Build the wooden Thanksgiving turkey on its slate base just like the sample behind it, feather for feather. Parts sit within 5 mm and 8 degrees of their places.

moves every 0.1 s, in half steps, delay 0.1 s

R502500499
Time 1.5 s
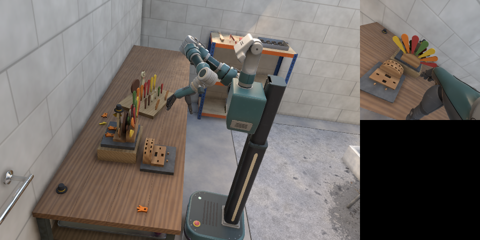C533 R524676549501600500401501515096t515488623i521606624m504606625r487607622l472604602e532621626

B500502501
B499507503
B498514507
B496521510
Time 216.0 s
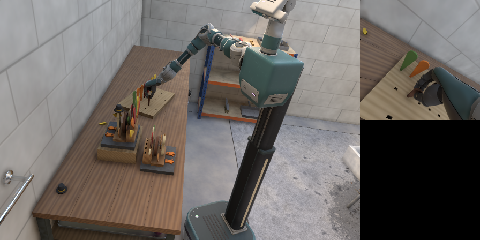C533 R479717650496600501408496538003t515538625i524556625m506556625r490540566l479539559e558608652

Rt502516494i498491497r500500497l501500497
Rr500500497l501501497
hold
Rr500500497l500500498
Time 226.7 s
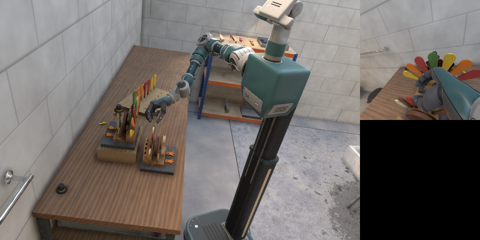C533 R493683532488563423401495512021t515529624i524565625m506566625r490540566l478539559e555616632

hold
hold
hold
hold
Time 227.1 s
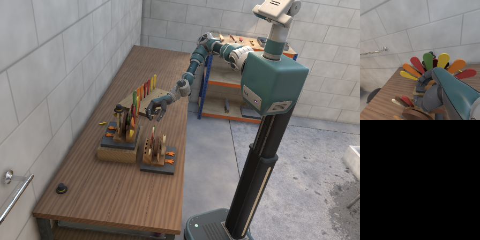C533 R493683536488563423401495512021t515529624i524565625m506566625r490540566l478539559e555616633

hold
hold
hold
hold
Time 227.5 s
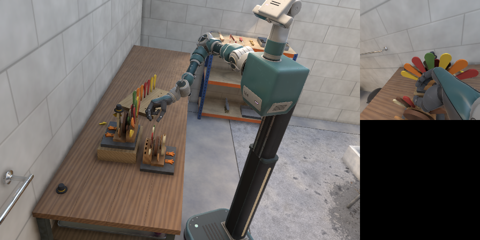C533 R493683535488563423401495512021t515529624i524565625m506566625r490540566l478539559e555616633

Re506506502
Re516518502
Re523522506
Re528530503
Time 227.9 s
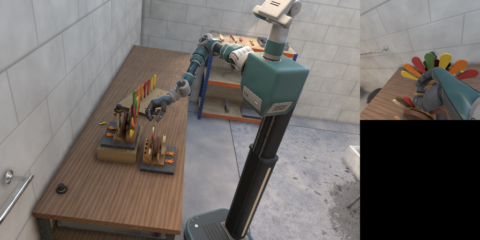C533 R493683535488563423401495512021t515529624i524565625m506566625r490540566l478539559e557618633

Re532538503
Re534538503
Re535540501
Re535540499
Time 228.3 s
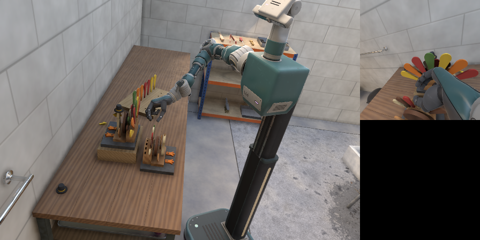C533 R493683535488563423401495512021t515529624i524565625m506566625r490540566l478539559e562624634

R501498498e534540497
Re533538494
Re533538494
Re534540490
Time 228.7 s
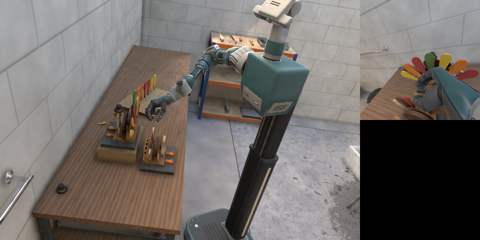C533 R493683535488563423401495512021t515529624i524565625m506566625r490540566l478539559e569632633

Re534540490
R501498498499502502500e532538488
Re533540486
Re534542482
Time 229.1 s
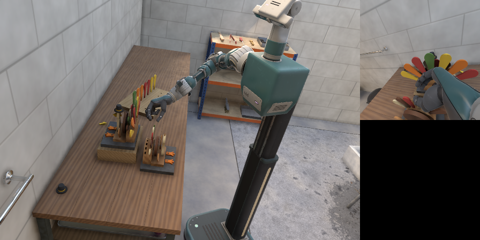C533 R493683535488563423401495512021t515529624i524565625m506566625r490540566l478539559e575640631

Re535546478
Re535546476
R501500498e534548472
Re536550466
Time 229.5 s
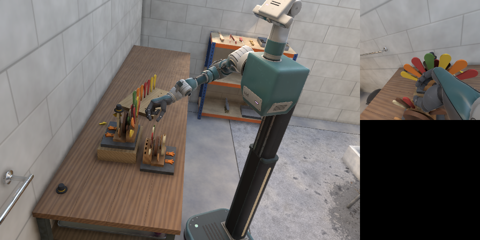C533 R493683534488562423401495512021t515529624i524565625m506566625r490540566l478539559e582650627

Re536554460
Re537556454
Re537558446
R500498500502500501500e536558437
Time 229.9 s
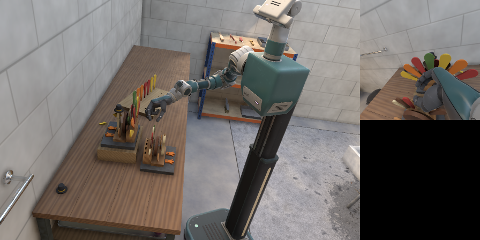C533 R493683534488562423401495512021t515529624i524565625m506566625r490540566l478539559e590661619

R500500500e534560428
Re530560421
R502498501t500497500i500502500m500502500e524550426
R504486518501502498500e515520467
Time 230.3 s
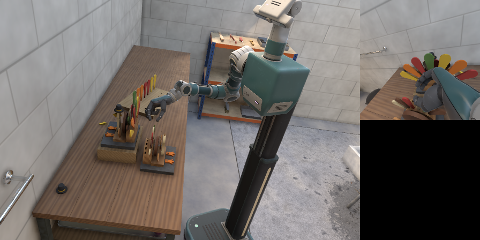C533 R493683535488563423401495511021t515529624i524565625m506566625r490540566l478539559e597674604

R503476542502502499500e507490514
R500474577507502498500e505466551
R494478600511502499500
R491484611515504498500
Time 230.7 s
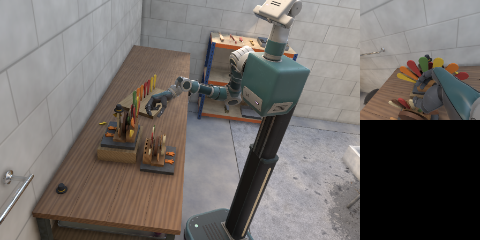C533 R493680543488564424401495512026t514526624i524567625m506567625r490540566l478539559e599674604

R489490611518506496500
R487492610520506495500
R484496612522506496500
R482498611524508496500
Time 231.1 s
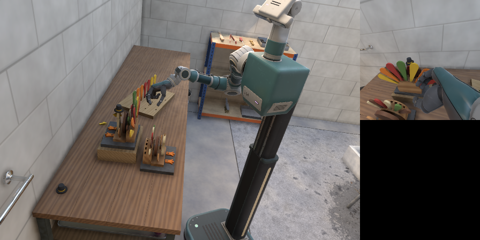C533 R490678566487573432401496515026t514526624i524567625m506567625r490540566l478539559e600664615

R480500611524508496500
R480500611526508495500
R480502611526508495500
R482504611526510495500
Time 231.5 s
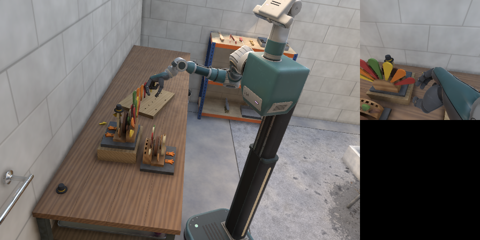C533 R486678589486583446402496519026t514526624i524567625m506567625r490540566l478539559e598657621

R480504611526510495500
R481506609529510493500
R479508608527510493500
R479510610527510493500
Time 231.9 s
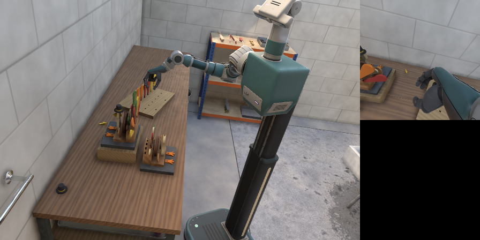C533 R482679612486592462403496525026t514526624i524567625m506567625r490540566l478539559e594651626

R479510610527510493500
R479512610525508492500
R479512608523508492500
R479516608522508494500
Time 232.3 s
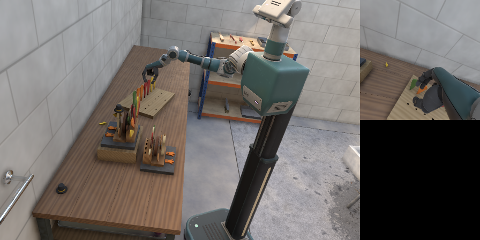C533 R477682636490597479405496530026t514526624i524567625m506567625r490540566l478539559e588646630

R479520608522508494500
R479526608518508495500
R481532602516506494500
R483540585513504497500
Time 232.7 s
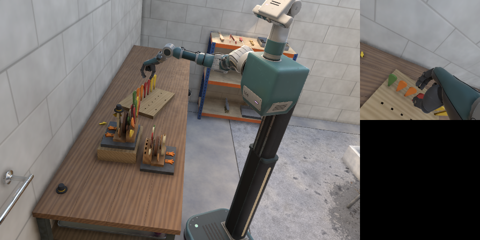C533 R472686658494600493406497535026t514526624i524567625m506567625r490540566l478539559e579641632

R488544561511502499500
R494540529506502500500
R500530508
R503516497
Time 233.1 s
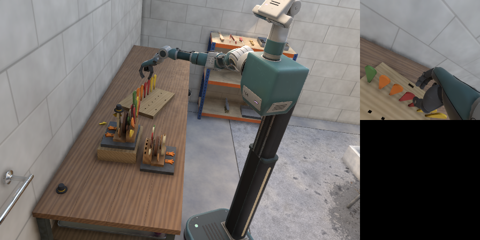C533 R469695672496600500407496536026t514526624i524567625m506567625r490540566l478539559e570639631

hold
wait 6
R503496497
hold
hold
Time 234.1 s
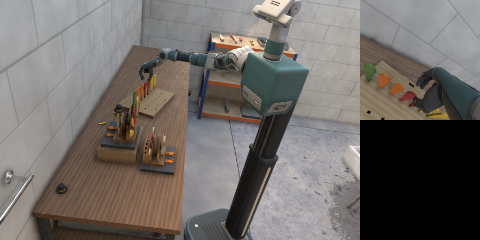C533 R469697672495600500407496537026t514526624i524567625m506567625r490540566l478539559e570640630

hold
R504526499
R504552499t501503500i500498500m500498500
R502560499i499499500m500499500
R501542498t501509498i499496499m500496499r500500498l501500498
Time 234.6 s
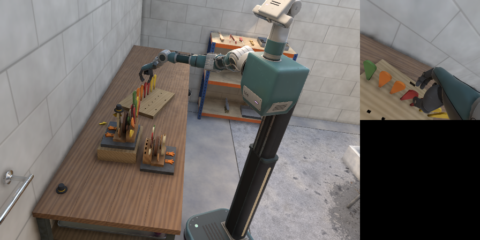C533 R469702673496600500407496537025t515526624i524567625m506567625r490540566l478539559e569642629

R503524497t500501500i500499500m500499500r500500501l501500500
Rt500506498i500496499m500497499r500500499l500500499
Rt500497502i500501501m500500501r500500501l500500501
Rt500502500i500499500m500499500
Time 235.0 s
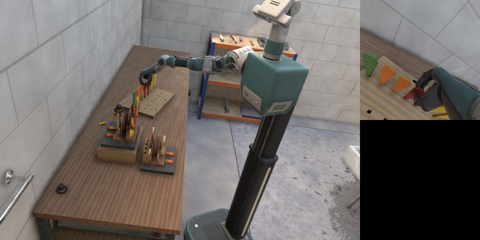C533 R469708673495600500407496537016t515533623i523563625m506564624r490540565l479539559e566644627

Rt500497502i500500501m500500501
Rt500504500i500496500m500496500
Ri500496500m500496500
Rt500505500i500495500m500495500
Rt500504500i500495500m500495500
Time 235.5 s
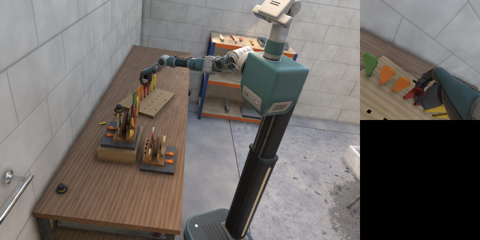C533 R469708673495600500407496537011t515534624i523560625m506560625r490540566l479539559e567644627

Rt500504500i500495500m500495500
Rt500504500i500494500m500495500
Rt500499500i500494500m500495500
Rt500505498i499497499m500498499
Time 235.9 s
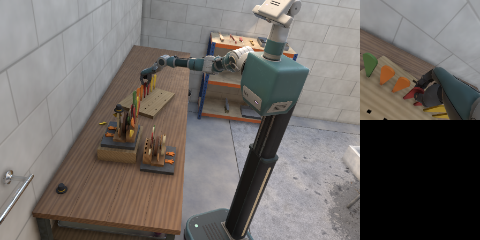C533 R469708673495600500407496537003t515537625i524555626m506555626r490540566l479539559e567644627

Rt501514495i499496497m500496497r500500498l500500498
Rt502523491i498494496m499494495r500500497
Ri498492496m499492496l501500497
Rt502519493i498490496m499491496r500500497
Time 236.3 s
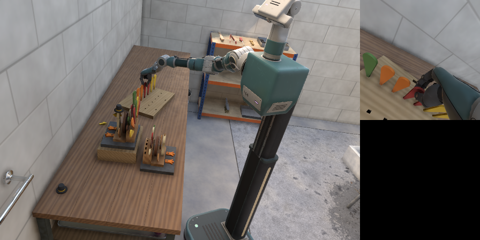C533 R469708673495600500407496537001t515539624i524555625m506555625r490540564l479539558e567644627

Rr500500497l501501498
Rr500500497l500500498
Rr500500497l500500498
hold
R503478497r500501497l500501498
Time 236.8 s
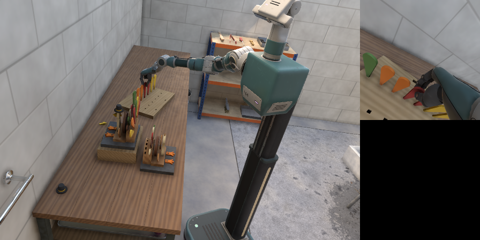C533 R469708673495600500407496537001t515539624i524555625m506555625r490540560l479540554e567644627

R503442497
R505408489497502497500
R515398475489504493500r499501499l500501498
R524400457483506487500
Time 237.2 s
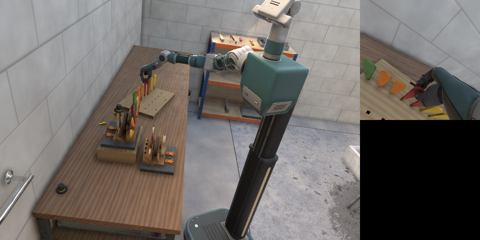C533 R469699672496600500407496537001t515539624i524555625m506555625r491541557l479541552e569641630

R533408440477510479500
R537424423472512474500t503518493r500501499
R542446408467512470500e499474510
R543470396467512468500e498482506
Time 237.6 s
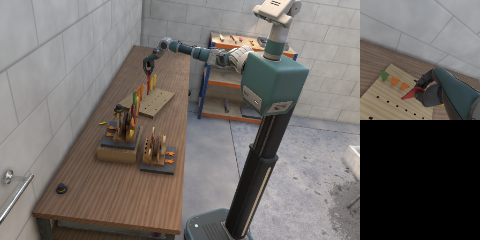C533 R475681661508599486410513542001t515539624i524555625m506555625r490542556l478541551e573634633

R543488387468512466500e497488503
R541504385470510467500e494496500
R542514383471508467500e492498500
R538520384475508468500
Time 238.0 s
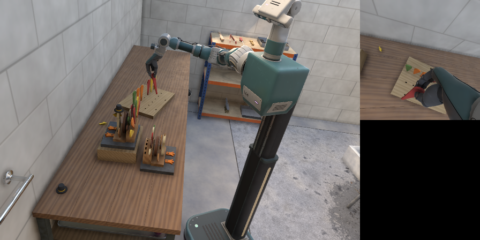C533 R484677640526590465419541543001t515539624i524555625m506555625r490542556l478542551e574633634

R536524381478506467500
R534526381480504468500
R534526381481502470500
R532526380483502471500e471486498
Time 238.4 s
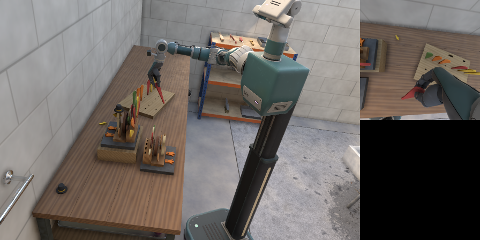C533 R492681616543576451432563538001t515539624i524555625m506555625r490542556l478542551e572633634

R532526380486500469500
R530524380487498470500
R529522377489496472500
R528518381491496473500
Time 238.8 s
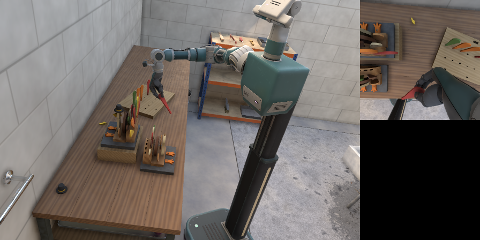C533 R499685593558561445447579532001t515539624i524555625m506555625r490542556l478542551e565629633

R528514387495494474500
R525510391497494474500
R525506385499490475500
R525504376499486475500
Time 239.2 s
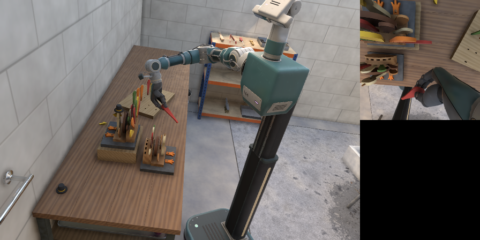C533 R505688571570547446462588527001t515539624i524555625m506555625r490542556l478542551e555631629

R524500372502484478500e437572425
R522496371506480479500e427544424
R519488375509478482500e416520419
R517484374511476482500e410508410
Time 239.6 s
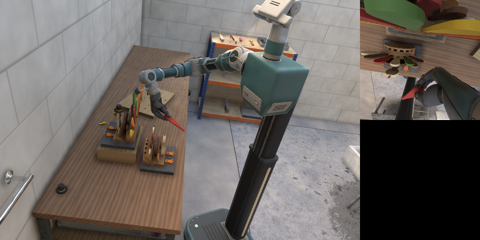C533 R510688546582535455474593525001t515539624i524555625m506555625r490542556l478542551e542646614

R512480373514472487500e406496396
R505476373517468490500e404482381
R497470373521466497500e404466364
R489466373524464502500e410450349
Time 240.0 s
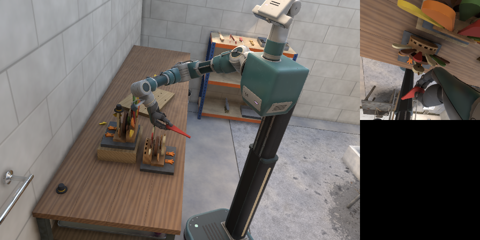C533 R512684522592530476478593530001t515539624i524555625m506555625r490542556l478542551e524646593

R476464375526462511500e418426337
R464464380528460518500e431400326
R450466387531460525500e454386316
R437470394533460532500e486388306
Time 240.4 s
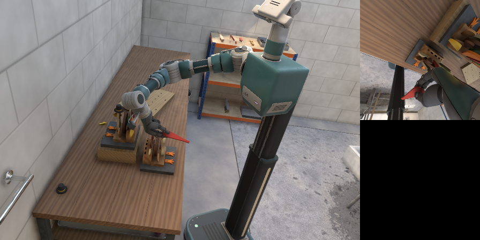C533 R508678498593536506464585538001t515539624i524555625m506555625r490542556l478542551e507632561

R426476405533460540500e518410304
R420488420533460546500e548444316
R418508443534462551500e567492342
R425530469531464554500e562532386
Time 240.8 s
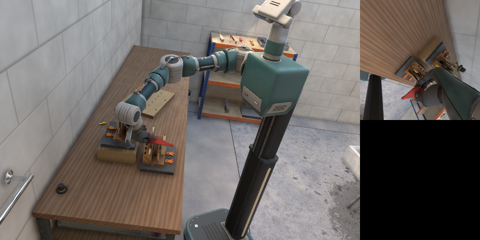C533 R492674480576552540435563542001t515539624i524555625m506555625r490542556l478542551e510613523

R445562504530470551500e543560447
R464588532525474546500e518574495
R483604547519482538500e506580522
R496598546511488528500e504576532
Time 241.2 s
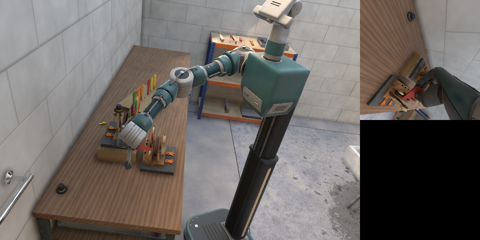C533 R479684479545562564411528536001t515539624i524555625m506555625r490542556l478542551e518622509

R508570539507494514500i497489496m500491495r500501500
R512538526
R509514513499498502500
hold
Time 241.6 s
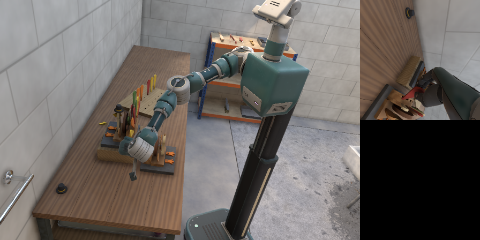C533 R478698487533563570406514532001t515539624i524554625m507555625r490543556l478542551e518632515

hold
hold
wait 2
R505500503
hold
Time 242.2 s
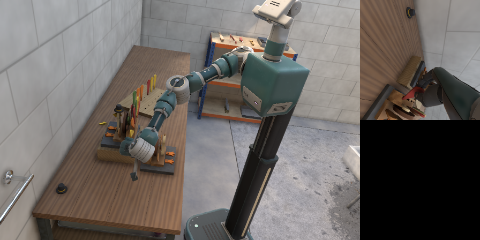C533 R478699487533564570406514531001t516539624i524554625m507555625r490543556l478542551e517633516

hold
hold
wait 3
R497502510502502501500
R493506519
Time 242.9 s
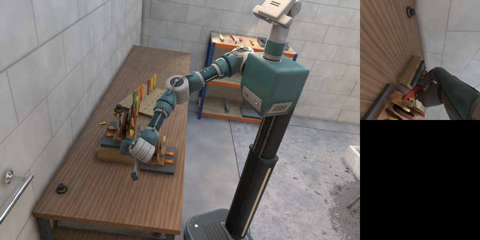C533 R478699488533564570406514531001t516539624i524554625m507555625r490543556l478542551e517633517

R495506519
R499504512
R504502507
R503502505
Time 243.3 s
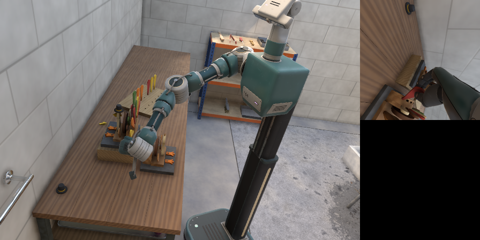C533 R477700491533563570406514532001t516539624i524554625m507555625r490543556l478542551e516633519

R498500506
R495498505
R506494502500490506500
R519492497501480511500
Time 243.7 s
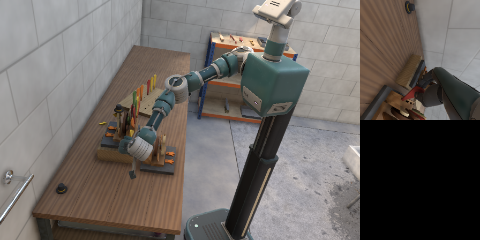C533 R476701492533563570406514532001t516539624i524554625m507555625r490543556l478542551e516633520

R531496492507474512500
R534504489514476510500
R536514483520478510500
R534520480523478508500
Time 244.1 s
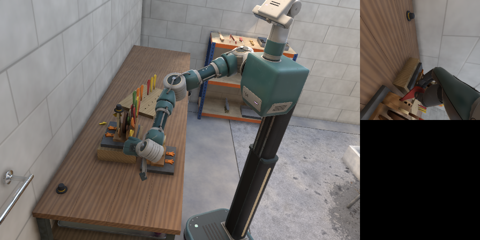C533 R480700491518562577402506518001t516539624i524554625m507555625r490543556l478542551e515633523

R531524484520480510500e530534473
R530520487516482509500e527538484
R521512493509488505500
hold
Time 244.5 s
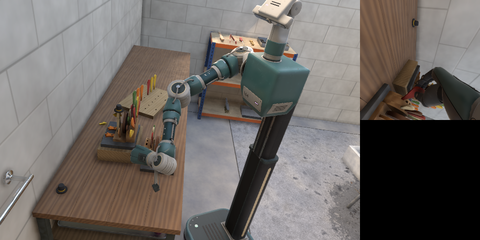C533 R485704488503551586400498504001t516539624i524554625m507555625r490543556l478542551e520639518

hold
hold
hold
R504504509
R504508516
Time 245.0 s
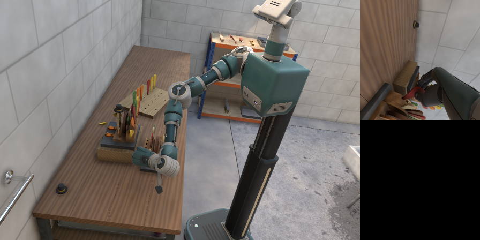C533 R486705488501550587400498502001t516539624i524554625m507555625r490543556l478542551e520640517

R505510520
R504508518t502514495i498492497m499494497
Rt501505499i499497499m500498499
Rt500499500i500501500m500501500
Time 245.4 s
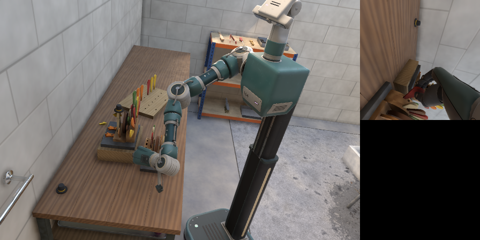C533 R486707491500550587400497502001t516539624i524555626m507555625r490543556l478542551e519641520

R501500502t500499500i500501500m500501500
Rt500498500i500502500m500502500
Rt500498500i500502500m500502500
Rt500495500i500506500m500505500r500499501l500499501
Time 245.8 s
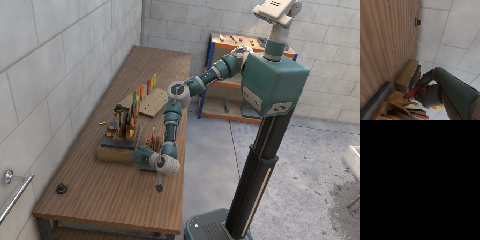C533 R486707492501550587400498502005t515537625i523556626m507557625r490543556l478542551e519641521

Rt500493500i500508500m500508500r500500503l501497503
Rt500494500r500499504l500499504
Rm499504500r500497505l500499503
Rt500498500r500498506l500501504
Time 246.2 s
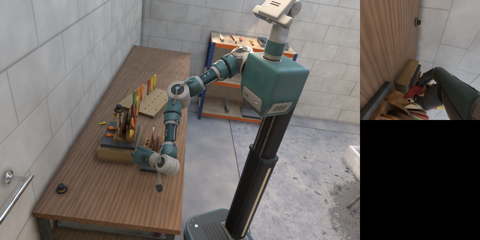C533 R486707492501550587400498502019t515530625i523564626m507564625r490542559l479539553e519641521

hold
Rr500501503l500500503
Rr500500502
hold
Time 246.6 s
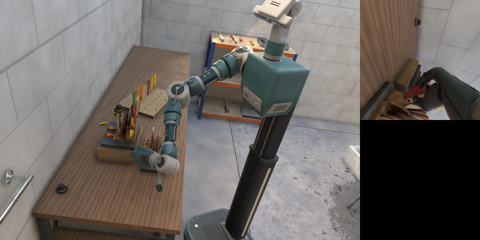C533 R486707492501550587400498502022t515528624i524565626m506565625r490540566l478540558e519641521

Rl501500501
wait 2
R503488480t500498500i500502500m500502500
R502472461
R495446451496502501500e502462461
R482424460492502500500e485440471
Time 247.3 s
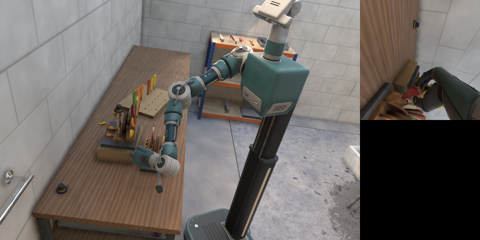C533 R486702486501551586400498503025t515527624i524567626m506567625r490540566l479540559e520638516

R467408491487504501500e462420509
R459406528485504500500e448418548
R455410558481506501500e441418579
R456414571479506501500e447428596
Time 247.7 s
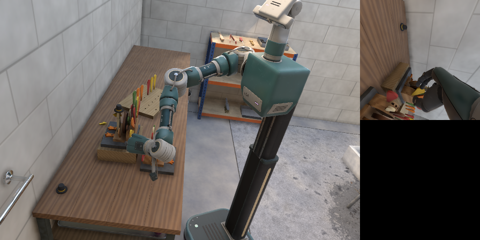C533 R479686487502557582400498505026t515526624i524567626m506567625r490540566l479540559e514626519

R458420580479508503500e457430604
R461426585477510502500e467436607
R463432590474510503500
R465438592474508503500
